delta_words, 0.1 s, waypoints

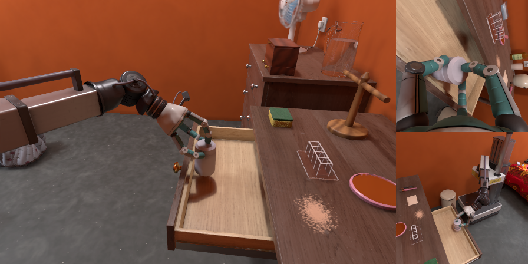R 31 363 597, 81 58 -9, 19 -41 -89, 40, tips 0 -36 146, 6 3 141, -35 21 146. Camera 388, 1 48 87, 100 -2 0

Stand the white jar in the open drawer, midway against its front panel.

R down 14 tipright 1 close 15t499519494i499500499m519477491
